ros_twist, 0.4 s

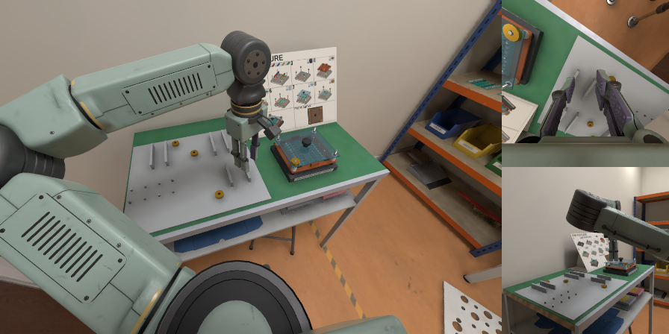R 580 -75 145, 0 -1 -100, -60 80 -1, 36. Base. Camera 233 -15 503, 66 -13 -74, -19 -98 0

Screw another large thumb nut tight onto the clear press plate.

twist: {linear: {x: -0.024, y: 0.172, z: -0.141}, angular: {x: 0.01, y: 0.01, z: 1.54}}
gripper: {position: 0.036}
cmd_vel: {linear: {x: 0.000, y: 0.000}, angular: {z: 0.000}}
